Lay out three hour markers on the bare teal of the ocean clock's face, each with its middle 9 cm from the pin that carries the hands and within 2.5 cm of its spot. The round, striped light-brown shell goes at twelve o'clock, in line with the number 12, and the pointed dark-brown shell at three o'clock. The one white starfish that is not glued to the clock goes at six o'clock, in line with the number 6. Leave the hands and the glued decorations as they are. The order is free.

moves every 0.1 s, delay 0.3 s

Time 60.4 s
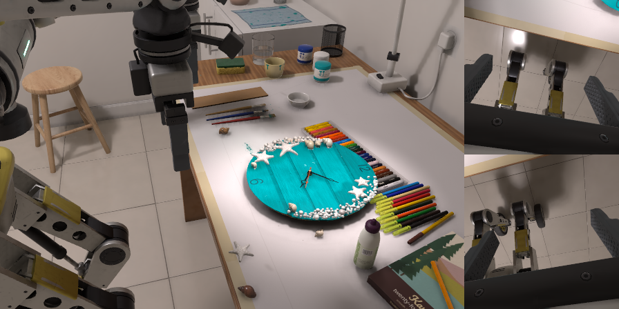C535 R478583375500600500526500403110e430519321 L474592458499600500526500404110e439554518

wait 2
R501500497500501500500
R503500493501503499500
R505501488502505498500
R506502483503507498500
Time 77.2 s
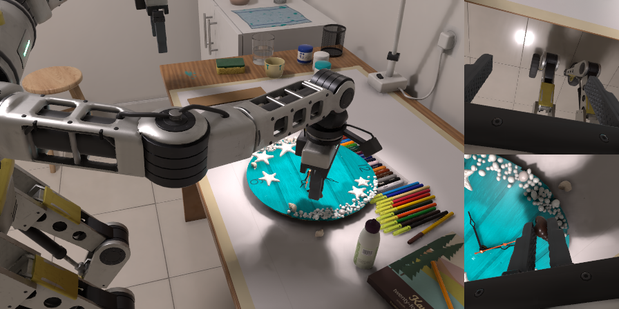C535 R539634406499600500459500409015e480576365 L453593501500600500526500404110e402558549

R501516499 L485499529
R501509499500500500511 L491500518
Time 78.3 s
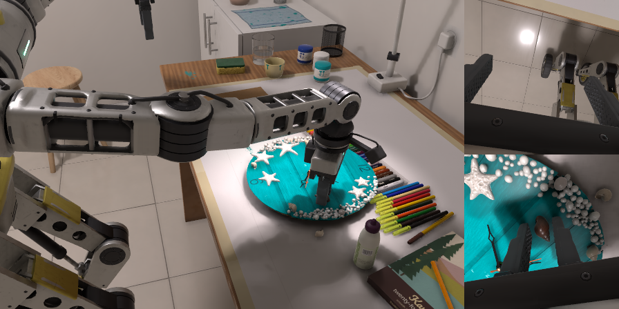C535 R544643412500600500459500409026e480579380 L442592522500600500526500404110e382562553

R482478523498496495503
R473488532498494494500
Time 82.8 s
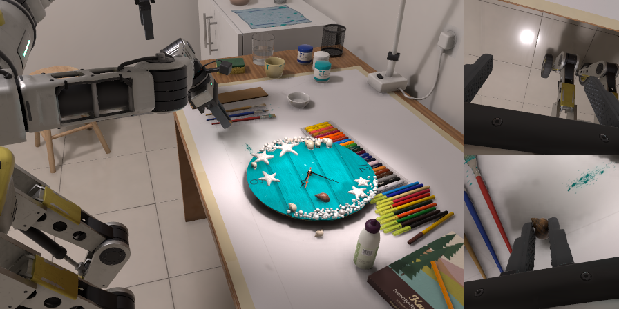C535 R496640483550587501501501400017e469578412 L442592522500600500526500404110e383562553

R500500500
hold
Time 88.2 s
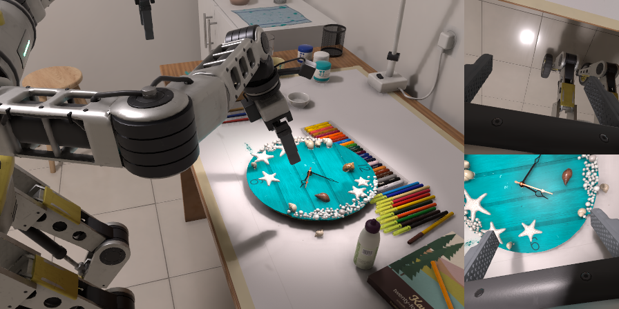C535 R524615421535593508522500402110e478562350 L442592522500600500526500404110e383562553

done
